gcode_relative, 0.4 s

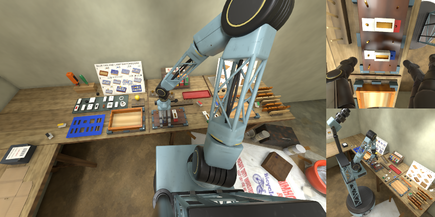R 478 178 103, -1 0 -100, -100 -7 1, 130, tips 0 -78 176, 30 124 157, 0 75 178, -30 124 157. Base. Head -2 56. Camera 12 201 858, 56 -2 -83, -4 -100 0

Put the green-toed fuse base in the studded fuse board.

G91 G1 X5.5 Y-44.8 Z8.8 A-0.1 B-0.4 C-19.6 S130.6
